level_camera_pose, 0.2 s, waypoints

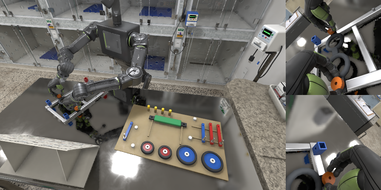R -560 676 712, -4 100 -1, -98 -4 -21, 19, tips 14 30 124, 24 65 126, 6 63 125, -10 43 56, -22 42 51. L -407 680 601, -4 100 3, 93 5 -38, 21, tips 16 -28 124, 24 -64 125, 6 -64 125, -10 -43 56, -22 -42 51. Base. Camera 725, 1 69 73, 100 -1 0
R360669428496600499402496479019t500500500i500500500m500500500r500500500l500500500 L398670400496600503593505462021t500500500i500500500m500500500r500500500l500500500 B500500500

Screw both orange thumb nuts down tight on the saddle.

R360670428496600498408496461026t500496500i500504500m500504500l501499501 L398670400496600501598504481027t500503500i500496500m500496500
